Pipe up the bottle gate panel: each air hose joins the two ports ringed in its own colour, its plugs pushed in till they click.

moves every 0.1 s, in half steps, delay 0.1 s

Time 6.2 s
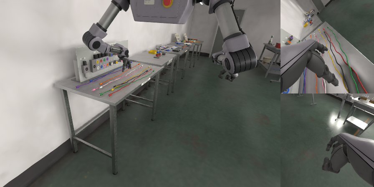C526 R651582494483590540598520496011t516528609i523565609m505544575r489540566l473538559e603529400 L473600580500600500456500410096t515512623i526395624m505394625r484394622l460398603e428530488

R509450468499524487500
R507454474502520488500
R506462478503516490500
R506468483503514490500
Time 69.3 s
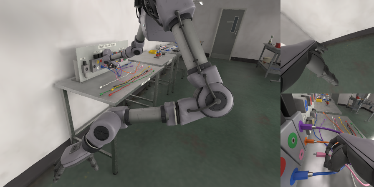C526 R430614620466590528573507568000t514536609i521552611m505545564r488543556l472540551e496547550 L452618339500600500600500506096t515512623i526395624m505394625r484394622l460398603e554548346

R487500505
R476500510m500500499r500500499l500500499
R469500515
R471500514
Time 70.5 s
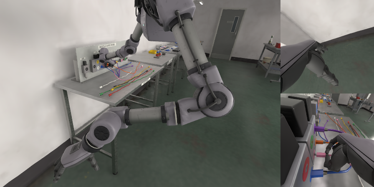C526 R422612623466590528573507568000t514536609i521553611m505545563r488543556l472540551e484545547 L452618338500600500600500506096t515512623i526395624m505394625r484394622l460398603e554548346

Rt503512494i499487491
Rt504513494
hold
hold
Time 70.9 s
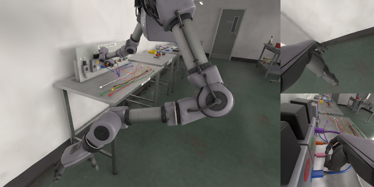C526 R422611623467590528573507568000t514536608i521553611m505545563r488543556l472540551e484545547 L452618339500600500600500506096t515512623i526395624m505394625r484394622l460398603e554548346

R489498500
R484496502
R477494503
R476494505
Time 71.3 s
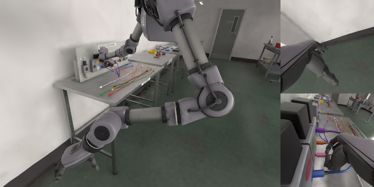C526 R421611624467590528574506567000t514537608i521554611m505545563r488543556l472540551e483545547 L452618338500600500600500506096t515512623i526395624m505394625r484394622l460398603e554548346

R472492505
R468488506
R464486506
R465488505
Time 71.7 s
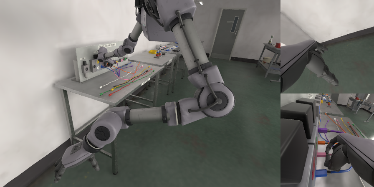C526 R420611624468591528574506567000t513538608i521555611m505545563r488543556l472540551e479544546 L452618338500600500600500506096t515512623i526395624m505394625r484394622l460398603e554548346

R466486507
R468486506
R481490506
R493496503
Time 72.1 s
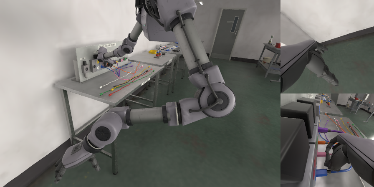C526 R419611624468591528574506567000t513539608i522555611m505545563r488543556l472540551e477543546 L453618338500600500600500506096t515512623i526395624m505394625r484394622l460398603e554548346

R503500501
R511502500
R510504498
hold
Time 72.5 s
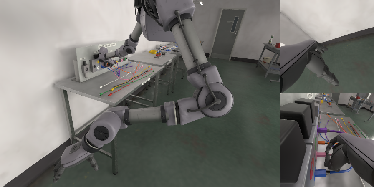C526 R420611624466590528573507568000t514538608i521554611m505545563r488543556l472540551e482545547 L451618339500600500600500506096t515512623i526395624m505394625r484394622l460398603e554548346

hold
R504502499i499486490
Rt502507496i499491493m500500503r500499502l500499502
Rt502498499i500502497m500499506r500499505l500499504
R506500498t501492501i501510498m500497509r500497507l501497506
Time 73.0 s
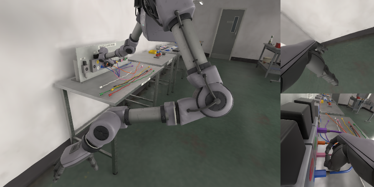C526 R420611624466590528573507568000t514537608i521554611m505545563r488543556l472540551e482545547 L451618339500600500600500506096t515512623i526395624m505394625r484394622l460398603e554548346

R510486494t501491501i501511498m500499508r500499506l501498506
R515472490t501493500i501509500m500500506r500499505l500499505
R521464472500490500500t500497499r500499504
R528464452499478498500i500501501
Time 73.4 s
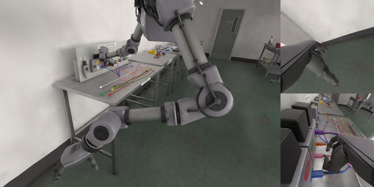C526 R422608623466590528573507568010t515529609i522564609m505543573r489541564l473537558e487545549 L452618339500600500600500506096t515512623i526395624m505394625r484394622l460398603e554548346

R527476429499462498500
R520490416501452497500i500499500
R514500412500446496500
R510506418499444496500
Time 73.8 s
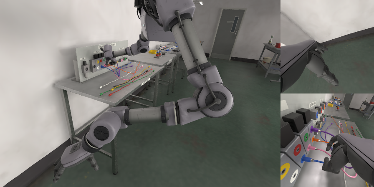C526 R427603609462590520554505584011t515528608i523565610m505543575r489540566l473537560e510543556 L452618339500600500600500506096t515512623i526395624m505394625r484394622l460398603e554548346

R505508422499442498500
R502510426499444498500
R499512427499444496500
R498514430501444497500
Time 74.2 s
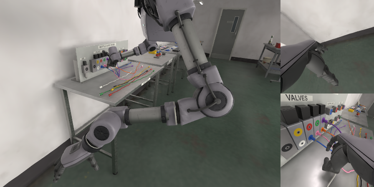C526 R429604591459591503516504599011t515528608i522564609m505543575r489540566l473537560e524540558 L452618339500600500600500506096t515512623i526395624m505394625r484394622l460398603e554548346

R496516431501444497500
R494518431499446498500
R491520430499444498500
R490522428501444497500
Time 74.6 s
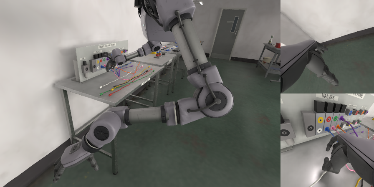C526 R428608575464592488475503597011t515528608i522564609m505543575r489540566l473537560e531540555 L452618339500600500600500506096t515512623i526395624m505394625r484394622l460398603e554548346

R489530425500444496500
R489536425499446496500
R489540431499452498500
R491540441499460498500
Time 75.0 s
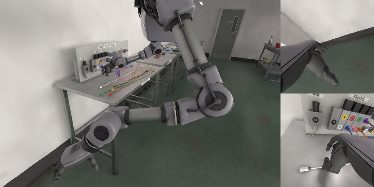C526 R426614558474593475438504579011t515528608i522564609m505543575r489540566l473537560e533545549 L452618339500600500600500506096t515512623i526395624m505394625r484394622l460398603e554548346

R495536457499470498500
R498524475500482500500
R501512491500492500500
R499504498
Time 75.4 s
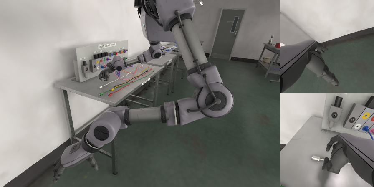C526 R425621549481593470422504563011t515528608i522564609m505543575r489540566l473537560e532550542 L452618339500600500600500506096t515512623i526395624m505394625r484394622l460398603e554548346

hold
hold
R499512498
R495526498500502500500
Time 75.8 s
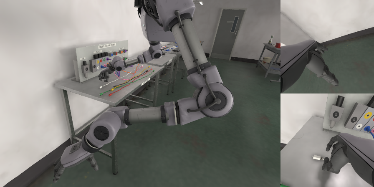C526 R425622548481593470422504562011t515528608i522564609m505543575r489540566l473537560e532551541 L452618339500600500600500506096t515512623i526395624m505394625r484394622l460398603e554548346

R491544493500506500500
R487552490500508500500
R493548492
R496536495
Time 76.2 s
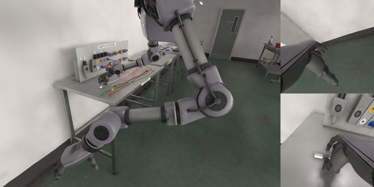C526 R424630547480593470424505565011t515528608i522564609m505543575r489540566l473537560e528556534 L452618338500600500600500506096t515512623i526395624m505394625r484394622l460398603e554548346

R498518501502502499500
R500506500
hold
Rt500501501
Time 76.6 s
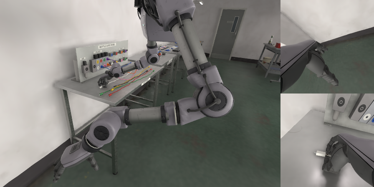C526 R423635546480594471425504566010t515528607i522564609m505543575r489540566l473537560e526558531 L452618339500600500600500506096t515512623i526395624m505394625r484394622l460398603e554548346

Ri500499500
Rt500504501i500496500
R500502500
Ri500496501
Rt500502501i500496501
Rt500502501i500495500
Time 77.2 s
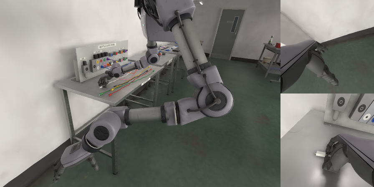C526 R423635546480594471425505566005t516531608i522560609m505543575r489540566l473537560e526558530 L452618339500600500600500506096t515512623i526395624m505394625r484394622l460398603e554548346

Rt499503501i499495500
Rt499503501i499495500
Rt499503501i499495500
Rt500500499i500498499
